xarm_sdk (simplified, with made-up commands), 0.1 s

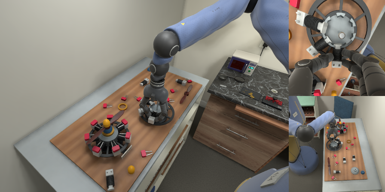R 598 -129 84, -3 6 -100, -89 -46 0, 19, tips 0 -20 176, 15 21 177, -15 23 178. Base. Camera 249 268 672, 54 -51 -66, -66 -75 4
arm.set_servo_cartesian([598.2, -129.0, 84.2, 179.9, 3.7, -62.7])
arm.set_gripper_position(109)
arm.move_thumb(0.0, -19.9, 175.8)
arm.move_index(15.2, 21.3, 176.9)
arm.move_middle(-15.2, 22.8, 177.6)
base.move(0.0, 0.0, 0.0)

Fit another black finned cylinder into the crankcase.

arm.set_servo_cartesian([597.8, -128.6, 72.8, 179.9, 4.7, -62.6])
arm.set_gripper_position(27)
arm.move_thumb(0.0, 7.6, 162.5)
arm.move_index(15.2, 0.6, 168.9)
arm.move_middle(-15.2, 0.8, 168.8)
base.move(0.0, 0.1, 0.0)
